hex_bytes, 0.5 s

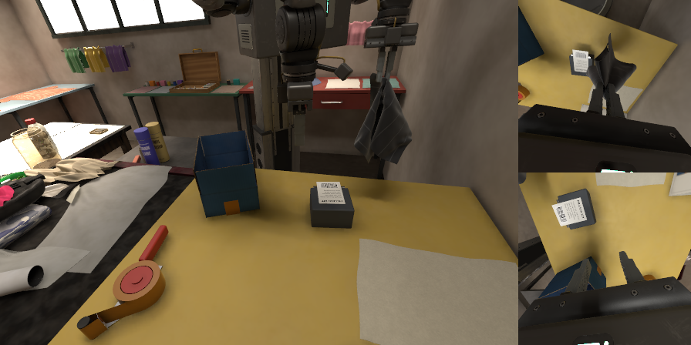R 72 234 509, 0 100 0, -11 0 -99, 52. L 321 168 685, -3 99 -14, 97 0 -23, 8. Base. Camera 1366, -4 54 84, 100 8 0

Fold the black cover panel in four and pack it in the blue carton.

7EC7FC7F780080080086A7FC7E57F8800800800F46800800800
